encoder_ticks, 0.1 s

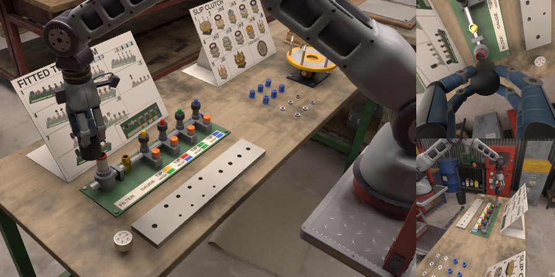R joints -26 51 72 1 57 -136, 847 309 997, -1 0 -100, -95 30 1, 30, tips 19 -24 146, 18 23 146, -18 23 146, -18 -25 146. Torso joints 504. Base. Camera 162 734 1576, 48 -63 -61, -78 -63 3
1747,2628,2869,2054,2699,496,30,19,-24,146,18,23,146,-18,23,146,-18,-25,146,504,0,0,2048

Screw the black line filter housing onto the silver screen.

1767,2619,2891,2050,2686,316,16,19,-10,141,18,2,138,-18,2,138,-18,-2,138,504,0,0,2048
